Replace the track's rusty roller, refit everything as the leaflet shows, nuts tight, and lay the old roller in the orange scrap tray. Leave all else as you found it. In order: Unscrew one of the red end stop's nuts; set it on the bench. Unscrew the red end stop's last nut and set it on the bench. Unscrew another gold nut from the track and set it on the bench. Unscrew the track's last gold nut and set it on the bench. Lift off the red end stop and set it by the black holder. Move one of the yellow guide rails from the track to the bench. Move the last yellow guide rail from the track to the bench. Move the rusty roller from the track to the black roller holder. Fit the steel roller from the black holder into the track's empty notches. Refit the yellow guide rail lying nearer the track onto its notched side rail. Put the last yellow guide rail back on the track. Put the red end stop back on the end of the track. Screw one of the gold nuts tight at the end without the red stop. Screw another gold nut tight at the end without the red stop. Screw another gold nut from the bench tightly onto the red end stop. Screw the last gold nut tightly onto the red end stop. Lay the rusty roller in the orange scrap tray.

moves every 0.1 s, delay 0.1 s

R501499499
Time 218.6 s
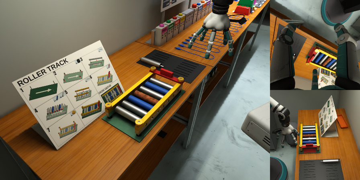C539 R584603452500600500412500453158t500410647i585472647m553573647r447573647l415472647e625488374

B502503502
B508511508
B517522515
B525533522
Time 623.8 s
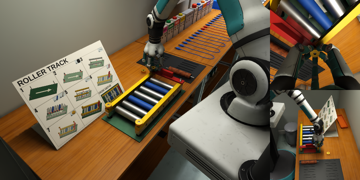C539 R524645477500600500451500587023t500481646i519495647m511516646r489516646l480494647e554511410

R502499498500555500500
R502499498500554500500
R502499498500554500500
R501499498500554500500i483503491m488488491l517501491
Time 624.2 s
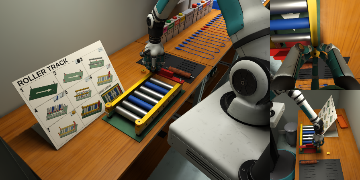C539 R524645477500600500529500596023t500481647i519495647m512515647r489516646l481494647e554511410

R501499498500554500500
R501499498500554500500
R501499498500554500500
R501499498500554500500
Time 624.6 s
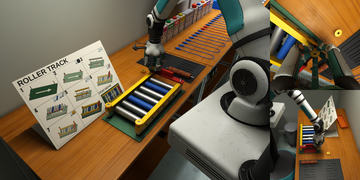C539 R524645477500600500589500546023t500481647i519495647m512515647r489516646l481494647e554511410

R501499498500554500500
R501499498500554500500
R501499499500554500500t500510495i486503493m490491493r507489493l514501493
R501499499500554500500t500504498i494501497m496496497r503495497l506500497
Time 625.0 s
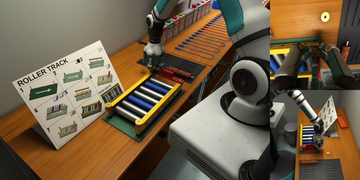C539 R524645477500600500591500459023t500480647i519494647m511515646r489515646l480494647e554511410

R501499499500554500500t500500499i501500500m501500500r500501500l500501500
R501499499500540500500t500499500m501501500l500500499
R501499499500519500500i501500500r500501500l500500499
Rm500501500r499501500l500499500
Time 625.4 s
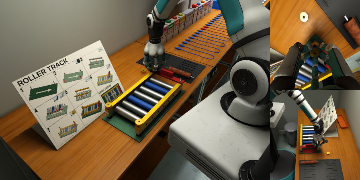C539 R524645477500600500563500423026t500478647i521494647m513516647r489517647l479494647e554511410

Rt500498500i502500500m501502500r498502500l498499500
Rt500495499i505499499m503505500r497504500l495498500
Rt500495499i504499499m502505500
R500499499500486500500t500497500m501503500l498499500
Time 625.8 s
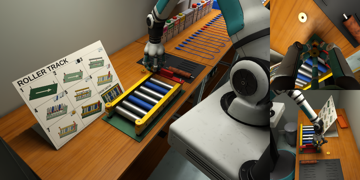C539 R525645477500600500563500422034t500474646i524493646m515520647r486520646l475492647e554511410

R500499499500464500500i501499500r499501500
R501499500500450501500t500501500
R501498500500447501500r499500500
R501497500500446500500
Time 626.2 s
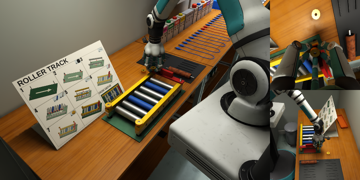C539 R524645477500600500597500475036t500474647i525492646m515521647r484520646l475492647e554511410

R501497499500446500500
R503497501500446500500r503505501
R503499500500445501500r502506502
R501499499500445501500r501504501
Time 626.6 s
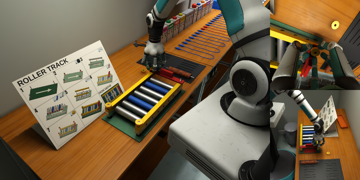C539 R525644477500600500585500552036t500474647i525492646m515521647r484520646l475492647e554511409

R501499499500446500500r501501500
R500499500500446500500
R500499500500446500500r499499500
R502500500500446500500l497503500
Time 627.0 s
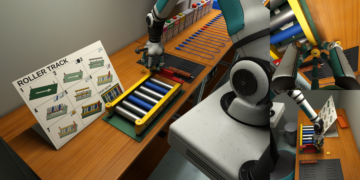C539 R524644477500600500522500598036t500474647i525492646m515521647r485521647l478491646e554511409

R503500499500446500500l496502500
R502499499500446501500
R500499499500445500500l499501500
R500499500500446500500
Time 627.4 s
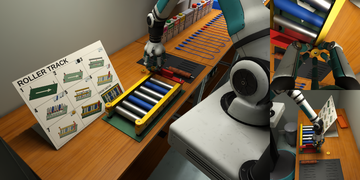C539 R524644477500600500437500578036t500474647i525492646m515521647r485521647l475493646e554510409

R500499500500446500500l501499500
R501499500500446500500
R501499499500446500500
R501499499500446500500
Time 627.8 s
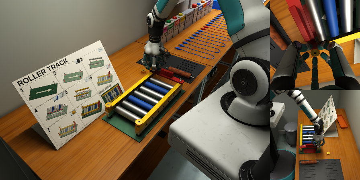C539 R524644477500600500402500519036t500474647i525492646m515521647r485521647l475492646e554511409

R501499499500446500500
R501499499500446500500
R501499499500446500500
R501500500500446500500
